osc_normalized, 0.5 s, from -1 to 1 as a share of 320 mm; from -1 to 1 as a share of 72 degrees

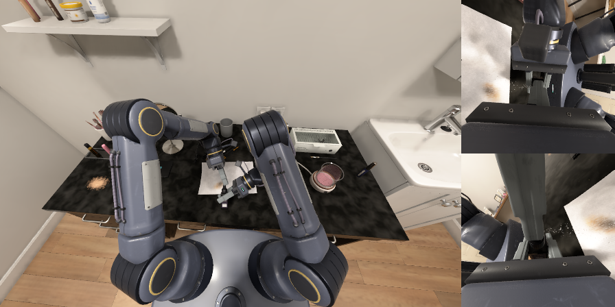R 304 42 72, -38 84 -38, 70 0 -71, 32. L 354 23 122, -67 -31 -67, -71 0 70, 0. Head 0 52. Camera 48 0 710, 62 0 -79, 0 -100 0

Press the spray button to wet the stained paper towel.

[0.000, 0.000, 0.000, 0.000, 0.000, 0.000, 1.00, 0.045, 0.002, 0.046, 0.000, 0.000, 0.000, 0.99, 0.000, 0.000]
